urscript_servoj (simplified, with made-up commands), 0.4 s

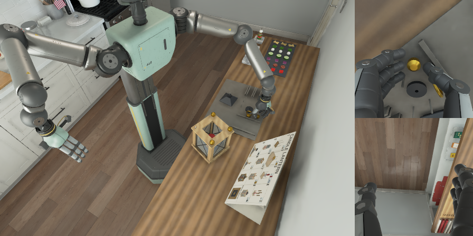R joints 41 138 -50 121 -72 30 67, 201 -593 423, 1 0 -100, 91 41 1, 126, tips 0 -75 145, 23 74 147, 0 74 147, -23 74 147. L joints 85 32 -139 57 -41 21 -170, 608 398 47, 1 0 -100, -45 -89 -1, 29, tips 0 24 145, 23 -22 146, 0 -23 147, -23 -22 146. Torso joints 930. Base. Camera 864 -557 1188, -45 40 -80, 72 69 -6
right: servoj([0.7141, 2.4081, -0.8694, 2.1126, -1.2576, 0.5216, 1.1636])
right: rq_move(0)
right: set_thumb([0.000, -0.075, 0.145])
right: set_index([0.023, 0.074, 0.147])
right: set_middle([0.000, 0.074, 0.147])
right: set_ring([-0.023, 0.074, 0.147])
left: servoj([1.4867, 0.5632, -2.4181, 0.9995, -0.7239, 0.3594, -2.9724])
left: rq_move(196)
left: set_thumb([0.000, 0.024, 0.145])
left: set_index([0.023, -0.022, 0.146])
left: set_middle([0.000, -0.023, 0.147])
left: set_ring([-0.023, -0.022, 0.146])
set_torso([0.930])
set_base([0.000, 0.000, 0.0000])

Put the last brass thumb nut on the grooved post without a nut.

left: servoj([1.4396, 0.5398, -2.4201, 0.9402, -0.6979, 0.3744, -2.9757])
left: set_thumb([0.000, 0.025, 0.145])
left: set_index([0.023, -0.022, 0.147])
left: set_middle([0.000, -0.023, 0.146])
set_base([0.000, 0.000, 0.0004])
